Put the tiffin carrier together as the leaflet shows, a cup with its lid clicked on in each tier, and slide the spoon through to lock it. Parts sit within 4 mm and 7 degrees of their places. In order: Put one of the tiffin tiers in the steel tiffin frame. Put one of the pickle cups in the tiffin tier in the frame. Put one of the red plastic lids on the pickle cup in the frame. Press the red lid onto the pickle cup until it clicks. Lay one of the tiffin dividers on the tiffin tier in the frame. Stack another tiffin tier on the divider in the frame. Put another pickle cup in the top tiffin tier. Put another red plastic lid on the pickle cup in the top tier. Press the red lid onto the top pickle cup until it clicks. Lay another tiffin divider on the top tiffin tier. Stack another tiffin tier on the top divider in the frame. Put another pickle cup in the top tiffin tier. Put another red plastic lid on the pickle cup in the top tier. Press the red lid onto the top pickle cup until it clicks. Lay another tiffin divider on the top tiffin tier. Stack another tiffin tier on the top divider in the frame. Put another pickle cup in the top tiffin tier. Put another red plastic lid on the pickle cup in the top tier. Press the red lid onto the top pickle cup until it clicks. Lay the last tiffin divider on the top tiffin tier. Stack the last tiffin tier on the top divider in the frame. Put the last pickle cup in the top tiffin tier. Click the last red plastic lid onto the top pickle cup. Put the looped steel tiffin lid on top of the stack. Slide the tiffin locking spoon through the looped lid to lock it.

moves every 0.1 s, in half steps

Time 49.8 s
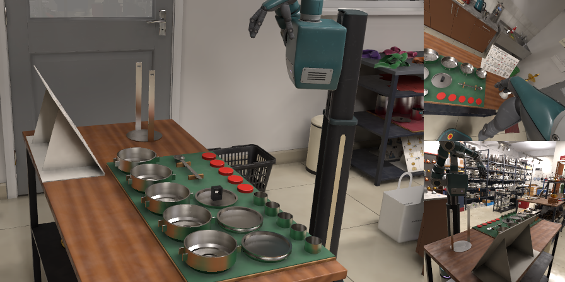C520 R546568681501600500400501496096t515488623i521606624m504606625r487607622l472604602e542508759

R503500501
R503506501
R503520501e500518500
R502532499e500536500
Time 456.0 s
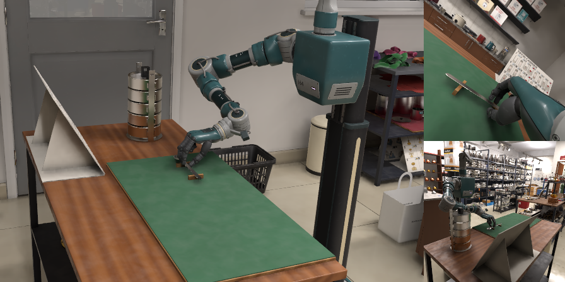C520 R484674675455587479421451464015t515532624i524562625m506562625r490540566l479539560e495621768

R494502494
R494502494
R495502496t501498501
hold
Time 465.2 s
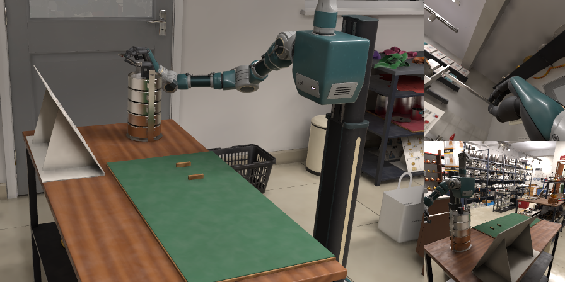C520 R419618801410495457505400502000t515540624i524553625m506554624r490543556l478542551e540636816

hold
hold
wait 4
R505498497
R504498495
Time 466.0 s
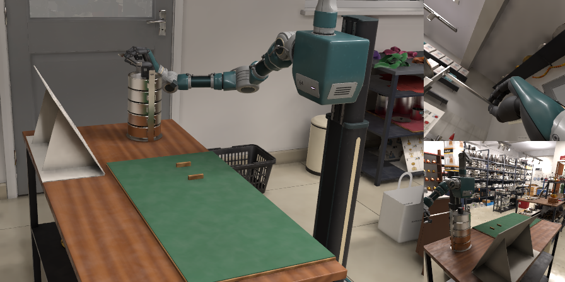C520 R419617800410495457505400503000t515540624i524553625m506554624r490543556l478542551e540637816

R506500494
hold
R504498495
R504496495
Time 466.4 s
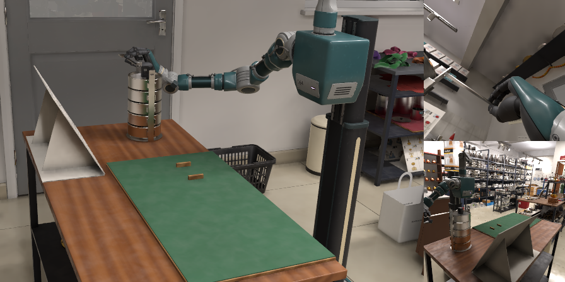C520 R419618799410495457505400503000t515540624i524553625m506554624r490543556l478542551e541637816

hold
R505498497
R505498497
hold
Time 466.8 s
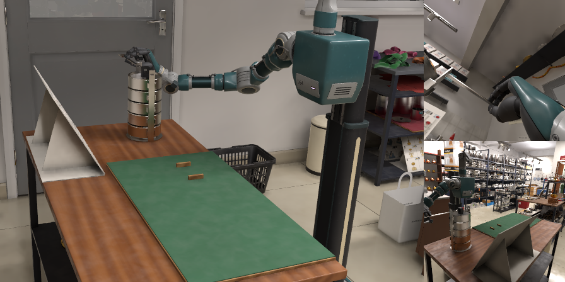C520 R420618799410495457505400503000t515540624i524553625m506554624r490543556l478542551e541638816

Rt499509497i499496499m500494496
hold
hold
hold
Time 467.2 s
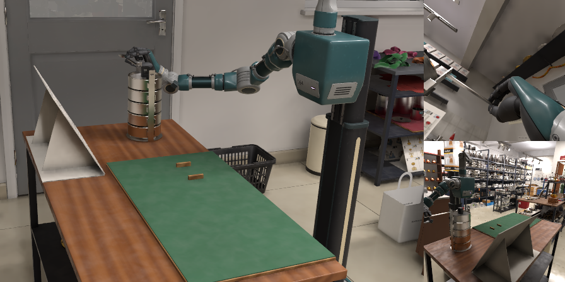C520 R420618799410495457505400503000t515539624i524553625m506553623r490543556l478542551e541638816

hold
hold
R505496493
R509496488
R513498479
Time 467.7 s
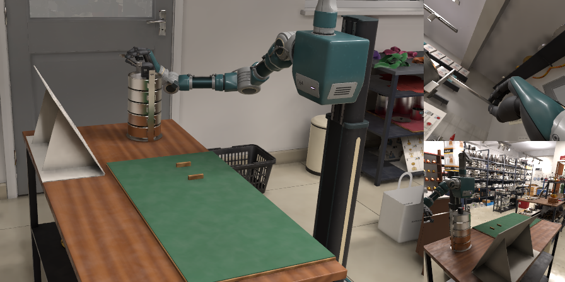C520 R421617797410495457505400503000t515539624i524553625m506553623r490543556l478542551e542638816

R516500472
R518498467500498500500
R519496466
R521498465
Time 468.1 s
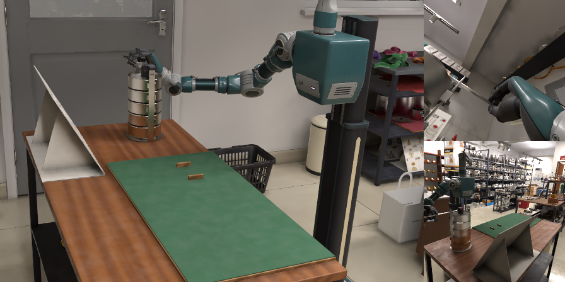C520 R424618790410495456504400503000t515539624i524553625m506553623r490543556l478542551e545641815

R520498463501498502500
R520498463
R520500463
R521498465500498500500
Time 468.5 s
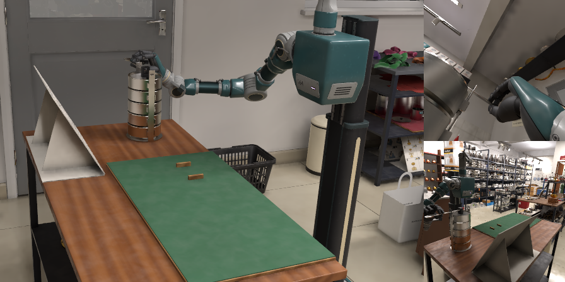C520 R427618783411495455505400502000t515539624i524553625m506553623r490543556l478542551e548644813

R521496465
R521498465
R521498465
R517498469
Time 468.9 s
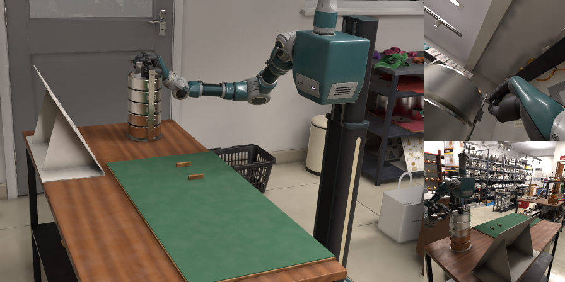C520 R431618775411495455505400502000t515539624i524553625m506553623r490543556l478542551e551647811

R513496479t500509497m499495498
R507498489
hold
hold
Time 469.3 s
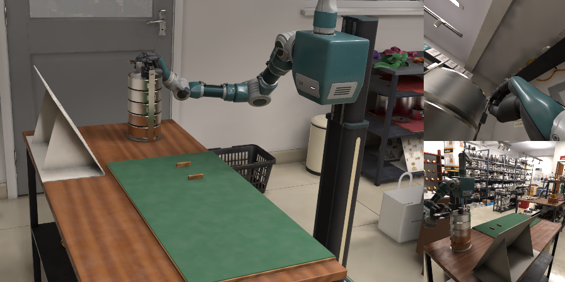C520 R432618774411495455504400503000t515539624i523553625m505553624r490543556l478542551e552649811

Rt500507498i500497499m500496498
Rt500502499i500499499m500499499
Rt500499500i500501500m500501500
Rt500499500i500502500
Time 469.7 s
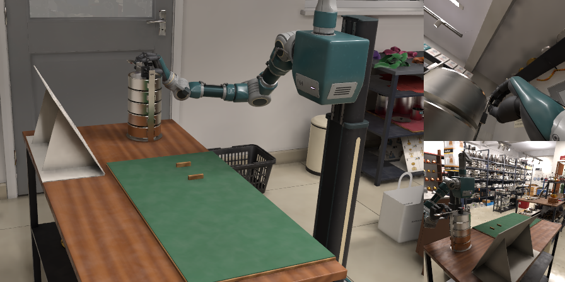C520 R432618774411495455504400503001t515537624i523553625m505554624r490543556l478542551e552649811

Rt500499500i500503500m500502500
Rt500498499i500504500m500503500
Rt500495500i501510501m500506501r500499501l500499501
Rt500493500i501511501m500507501r500499502
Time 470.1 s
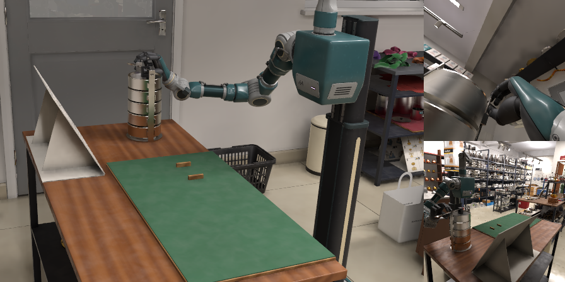C520 R432618773411495454505400502011t514533624i523560625m506559624r490542556l478541551e552649811

Rt501494500r500498506l500499504
Ri501506501m501503501r500499504
R505498501t501500500i500502500m501502501r500499507l501499506
R518498510i500499500l501499504
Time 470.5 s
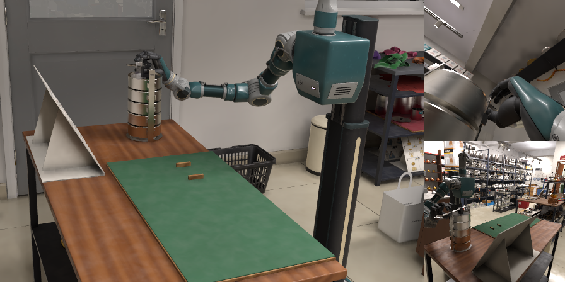C520 R433618774411495455505400502020t515529624i524566626m506563625r490541564l478539557e552648811

R532498519i500498500r500499503l501499504
R538500522t500501500i500498500r500500501
R534498519r500500501
R520498511
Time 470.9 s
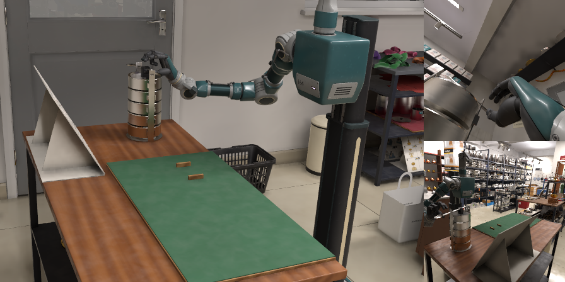C520 R439618778411495455505400502019t515530624i524564626m506564625r490540566l479539560e559648813

hold
hold
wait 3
Rt500499501i500502501
Rt499490502i499512502m499493494
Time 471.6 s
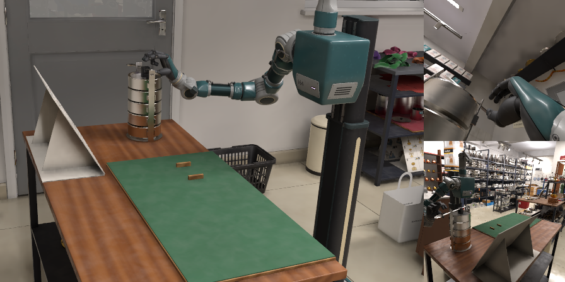C520 R439618779411495455505400502019t515530624i524565626m506564625r490540566l479539560e560647814

Rt499475502i496527502m499481476
Rt500465499i493533498m499482462
Rt500469497i493527496m501492462
Rm501497478
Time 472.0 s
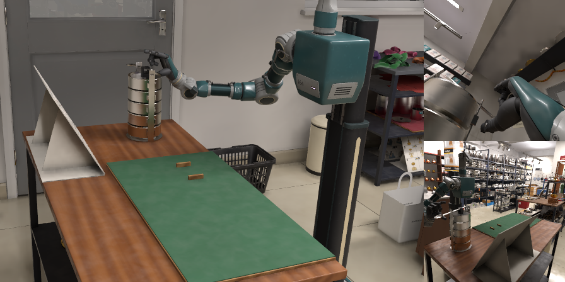C520 R439618779411495455505400502061t515495625i517600626m506544586r490540566l479539560e560647814

Rt500492498i498506498
Rm500500495
hold
hold
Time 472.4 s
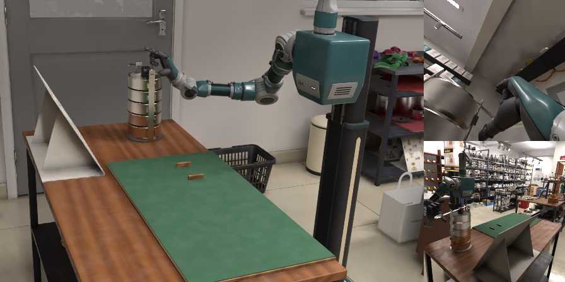C520 R439618779411495455505400502072t515488623i515606624m506544575r490540566l479539560e560647814

hold
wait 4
R502492499503502494500t500505502i499489502
R502484499508502486500t500511501i499483499
R504474500513502479500t500512501i500484496
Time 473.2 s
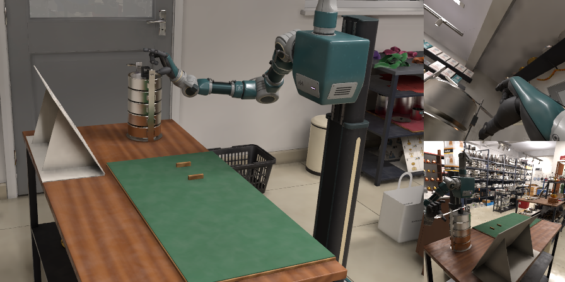C520 R439617779411500455500400500062t515492624i515594625m506544574r490540566l479539560e561646816

R504468500517502474500t500511501i500489489
R502466499519504468500i501489485
R501466497520504467500i501490488
R502466496520502467500t500500497i502490494
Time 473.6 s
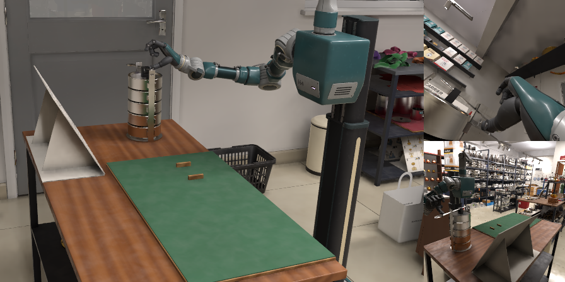C520 R439611779413526459478403487042t515504625i516577609m506544574r490540566l479539560e563633825

R502470492519502468500t500504493i501491499
R502478483519504468500t500509486i501495500
R501484474520504467500t501512484i501495500
R502490468520504467500t501510488
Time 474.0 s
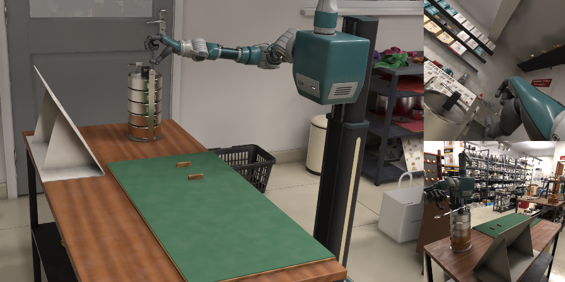C520 R440607776421551466455414474027t516514612i517569608m506544574r490540566l479539560e561614834

R502494464519504468500t501510494e469420514
R502494464519504468500t501510498e465448504
R501494462519502468500t500501500i500498500e456468496
R503496461520502467500t500500499i500496498m500500498r500500498l500501499e452476493
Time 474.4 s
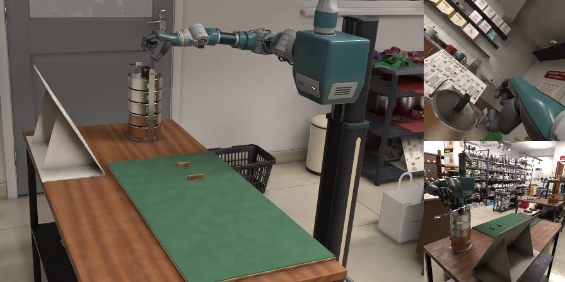C520 R440607769435572475436431465016t517524606i518566608m506544574r490540566l479539560e554601835

R502496464520504467500t501502500i499500500m501500500r499500500l500501500e445478488
R502496464520504467500t501504500i500501500m500500501r500500501e440476484
R500496465520504467500t501504501m500500501r500500501l500500501e435468480
R500496465520504467500t500501499i500498499l500499500
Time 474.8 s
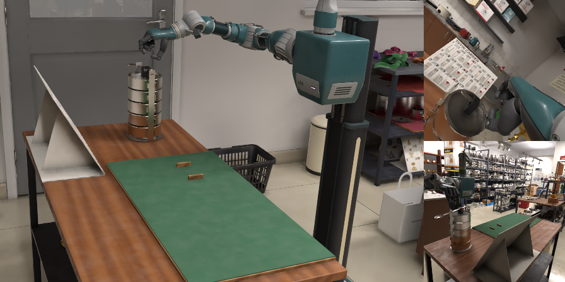C520 R441607762455588489422454458013t517526607i518566607m506544574r490540566l478540560e541595832

R502498464519502466500t500501500i500501500
R502496464519502468500t500501500
R500496465519504468500i500501501
R500498468518504471500
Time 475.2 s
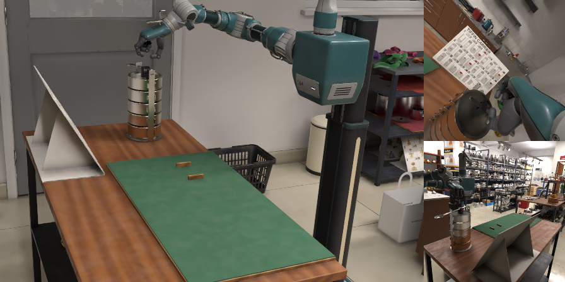C520 R442608755477597502413481455012t517528606i518566608m506544574r490540566l478539559e528583825

R502498471517502474500
R504506479511502480500
R504512486506502487500
R503514494
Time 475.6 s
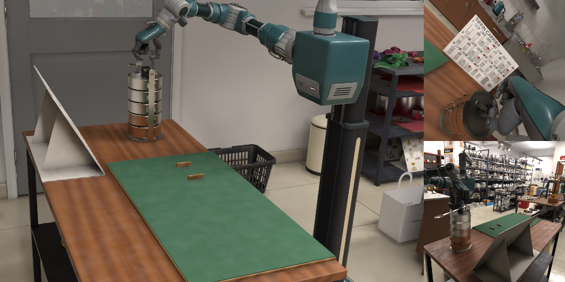C520 R442609751493599511411499455012t517528606i518566608m506544574r490540566l478539559e520575819

R502510496502500499500
hold
hold
hold
hold
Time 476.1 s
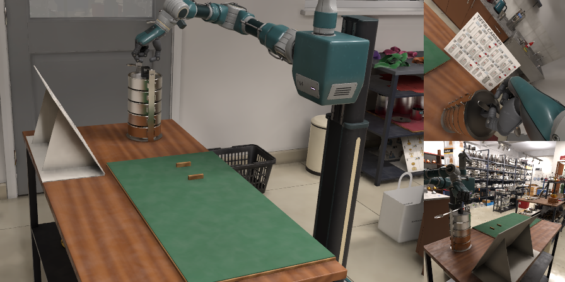C520 R442611750494599512411500455012t517528606i518566608m506544574r490540566l478539559e520575818

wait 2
R504508500
R507518500e505502504
R508522502e509498507
R508520502
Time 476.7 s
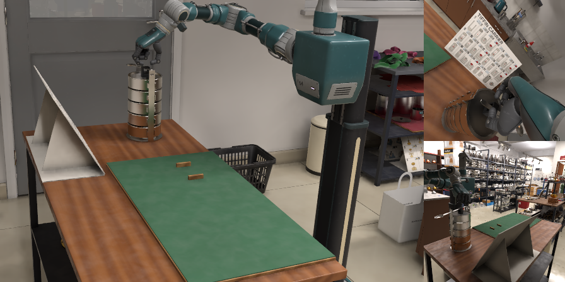C520 R443614751493599512411499455012t517528606i518566608m506544574r490540566l478539559e521575819

R505520501
R504516500
R502508499
hold
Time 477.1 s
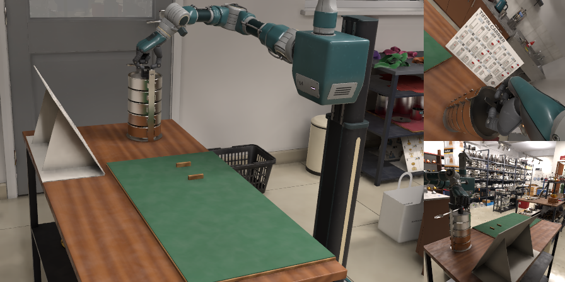C520 R443617751493599512411500455012t517528606i518566608m506544574r490540566l478539559e521575820

hold
R503498498t500503500i500497500
Rt500505500i500495500
Ri500495500
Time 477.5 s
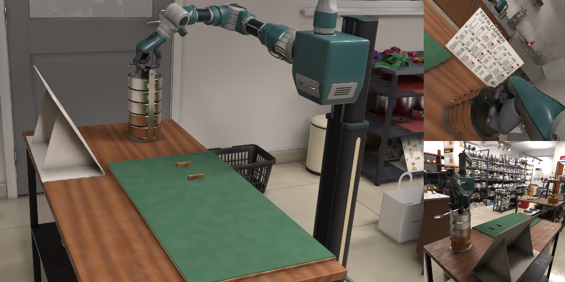C520 R443617751493599512411499455007t517531607i518563608m506544574r490540566l478539559e521575820

Ri501495500
Ri501494500
Rt500502500i501494500
Rt500503500i500494500
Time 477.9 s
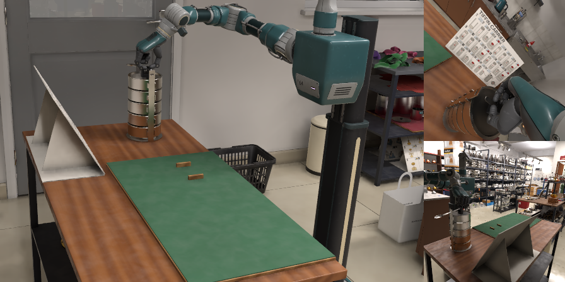C520 R443617751493599512411500455001t517534607i519556609m506544574r490540566l478539559e521575820

Rt500503500i500494499
Rt500500499i500498498
Rt501503497i501496496m500500498r500500498l501501498
Rt501504496i501496496m500500497r500500497
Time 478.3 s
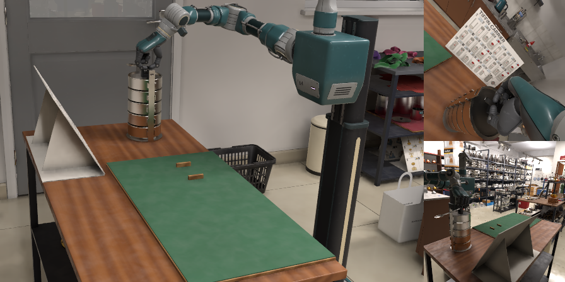C520 R443617751494599512411500455001t517534607i519555608m506544573r490540565l479539558e521575820

Rt501504497m500500497r500500497l501501497
Rm500500497r500500497
Rm500500497r500500497l500500498
Rt500503498m500500497r500500497l500500498
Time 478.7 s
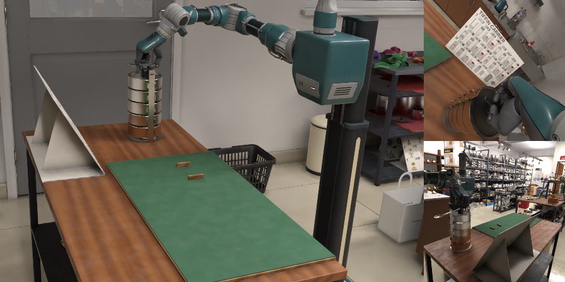C520 R443617751493599512411500455001t518534606i519556608m506544569r490540561l479540555e521575820

hold
R503500498495500499500m500500497r500501497l500501498
R504502495490500494500
R503502494486500492500m500500497r500501497l500501498
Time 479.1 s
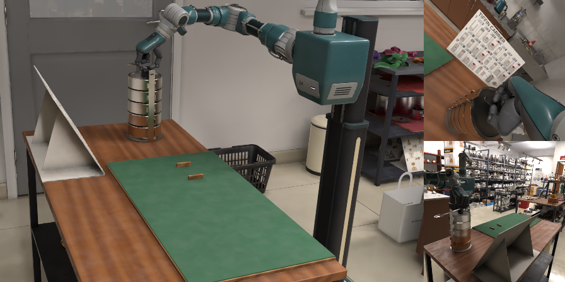C520 R443618750496600507411500455001t518534606i519556608m507544566r490541558l478541553e522576820

R503502494484498493500
R505502493484498493500m500501498r500501498l500501498
R505502493484500493500
R505502493486500492500
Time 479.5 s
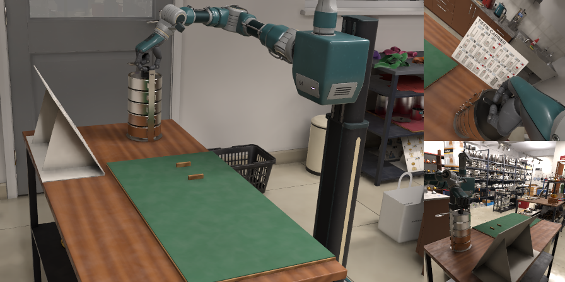C520 R444618749502600496411500455001t518534606i519556608m507545563r490542556l478542551e522577821

R503504494486500492500
R503502494484500493500
R504502495485500495500
R504500495491500496500
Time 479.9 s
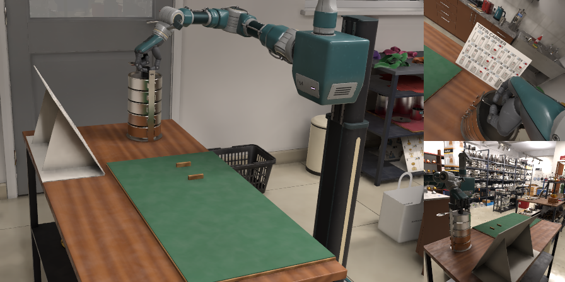C520 R444619747507599485411499454001t518534606i519556608m507545563r490542556l478542551e523578822

R505500497496500498500
R503500498
hold
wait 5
R502498496
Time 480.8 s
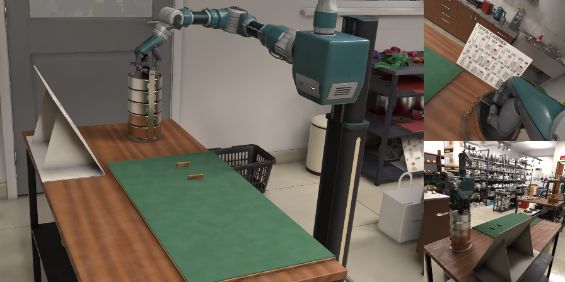C520 R444619747507599485411500454001t518534606i519556608m507545563r490542556l478542551e523579822

R504498495
R505498493
R506498494
R506498494
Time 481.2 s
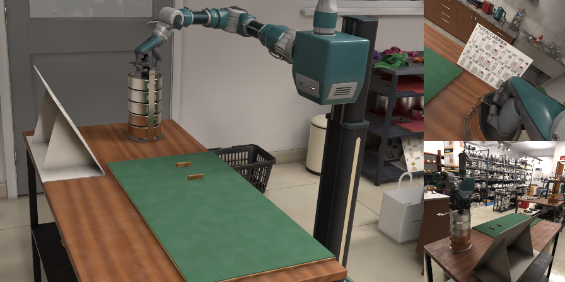C520 R444619746507599485411500454001t518534606i519556608m507545563r490542556l478542551e523578821

R506498494
R507498491
R507498489
R507500489
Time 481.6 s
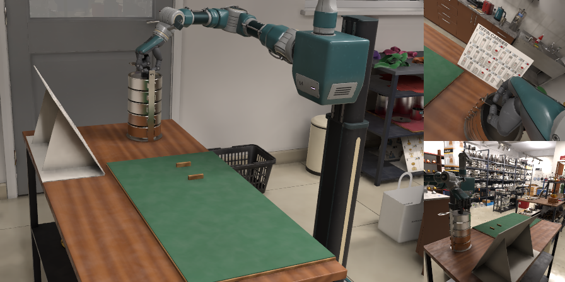C520 R445619745507599485411500454001t518534606i519556608m507545563r490542556l478542551e522578821

R507500489
R509500488
R509498488
R509498488
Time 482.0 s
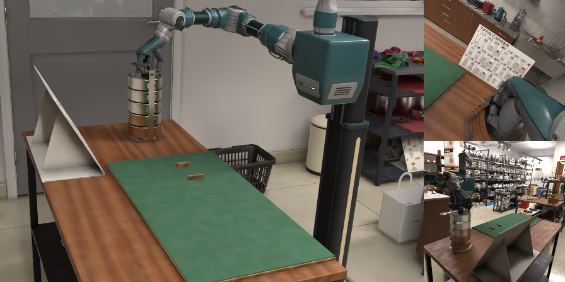C520 R446619743507599485411500454001t518534606i519556608m507545563r490542556l478542551e522577821

R507498489
R507498491
hold
hold
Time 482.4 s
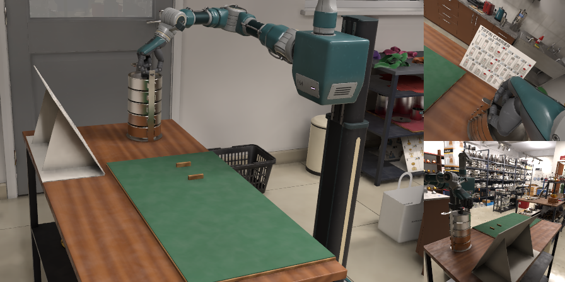C520 R447619741507599485411500454001t518534606i519556608m507545563r490542556l478542551e522577820

Rt500502498i501496499r499501500
Rm500500501r500501501l501499501
Rt499502498r500500502
Rm500500502l501499502
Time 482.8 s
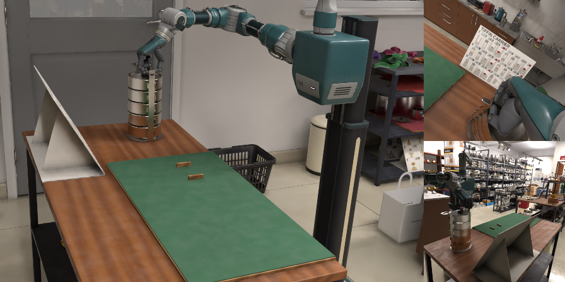C520 R447619741507599485411500454001t518534606i519556609m506545564r490542557l479541552e522577820

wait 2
Rt500501499i500498499
Rt500501500i500499500m500500499l500500499
Rt500499500i500501500
Rt500498500i500502500
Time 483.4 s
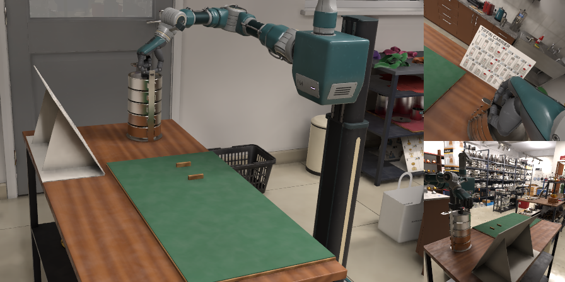C520 R447619741507599484411500454001t517534606i519556609m507545565r490542558l479541552e522577820

R502500499t500497500i500503500
Rt500497500i500504500
R503500498500500500500t500493500i499510499m500499503r500500502l500500502
Ri499508499m500500506r500498503l500499503
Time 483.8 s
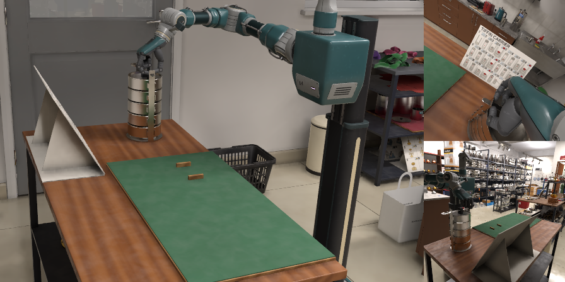C520 R447619741508598484411500454008t517529606i519562608m507544565r490542558l478541552e522577820

Rm500499507r500497504
R503498501t500499500i499501500m500500506r500498504l501498503
R503490501t500502500r500500502l501498503
R501474502i500499500r500500502
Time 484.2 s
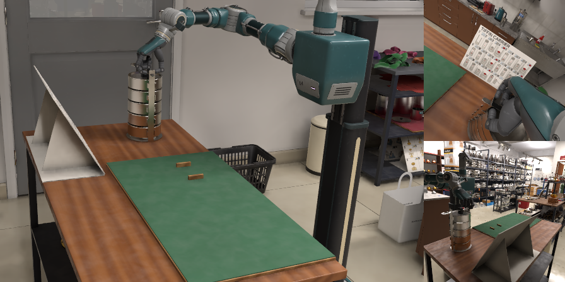C520 R447619741508598484411500454014t517526606i517567608m507544573r490539563l479538557e522577820

R501462502m500500501r500500502l500500502
R501460502
R501468502
R501480502r500501501l500501501
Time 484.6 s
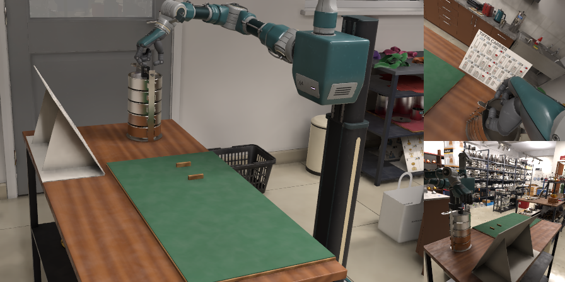C520 R447612742508598484411500454012t517528606i518566608m507544574r490539565l479538559e522575820

hold
R503496498
R503498498
hold
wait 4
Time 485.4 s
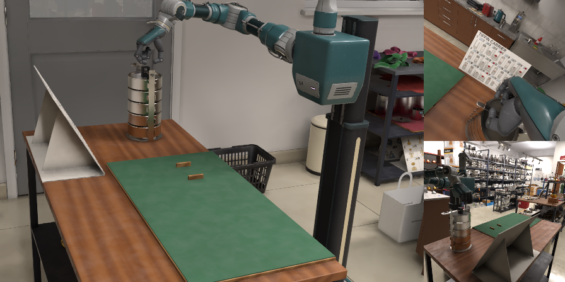C520 R446611742508598484411500454012t517528606i518566608m507544574r490540566l479539559e522575820

R504478500t500494501i499506500
R509454499t498490502i498511500
R525434499t498486506i498515506
R547428501t498486510i499511509
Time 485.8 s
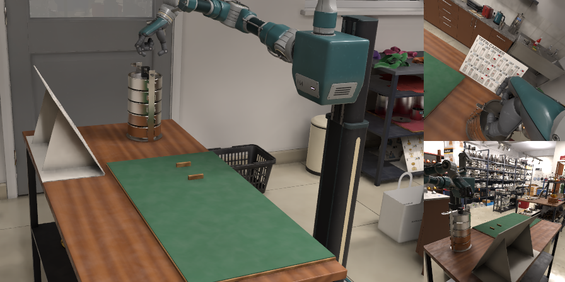C520 R450601742507598484411499454031t515515611i515580612m507544574r490540566l479539559e522573820

R575442505i500506507
R597464508t499496504i500504504
R607478509t499499501
R609484508499500498500t500499500
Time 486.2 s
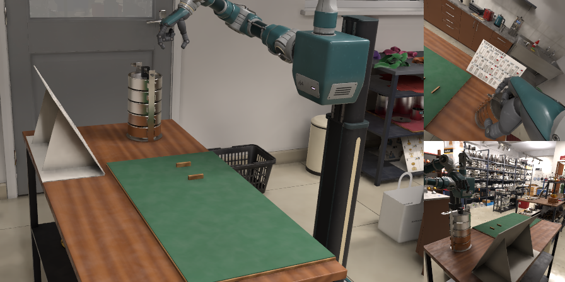C520 R469593744507599484411499454041t514509617i515585618m507544574r490540566l479539559e529578825

R604488507499500498500
R594488505t501500500
R574490503
R552494502
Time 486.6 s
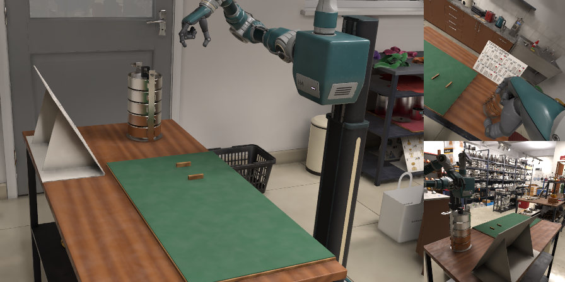C520 R487591746507598484411499454041t515508617i515586618m507544574r490540566l479539559e534587829

R528498500
hold
hold
hold
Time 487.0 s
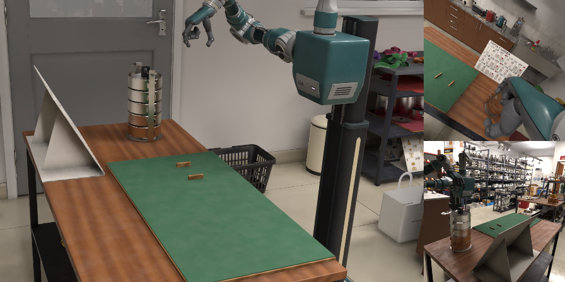C520 R489591746508598484411499454041t515509617i515586618m507544574r490540566l479539559e534588829

hold
hold
hold
hold
